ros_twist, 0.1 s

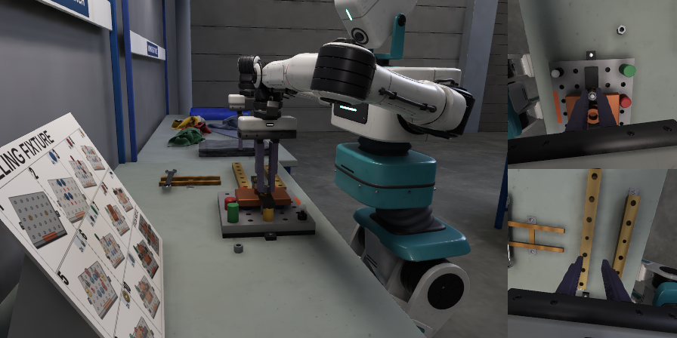R 352 -304 128, 0 0 -100, -100 7 0, 39. L 374 68 101, 0 0 -100, 100 4 0, 16. Base. Camera 575 950 372, -18 -95 -25, -98 19 2

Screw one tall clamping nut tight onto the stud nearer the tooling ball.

right_twist: {linear: {x: 0.000, y: 0.000, z: 0.000}, angular: {x: 0.00, y: 0.00, z: 0.00}}
right_gripper: {position: 0.039}
left_twist: {linear: {x: -0.002, y: -0.003, z: -0.003}, angular: {x: -0.01, y: 0.00, z: -2.19}}
left_gripper: {position: 0.000}
cmd_vel: {linear: {x: 0.000, y: 0.000}, angular: {z: 0.00}}
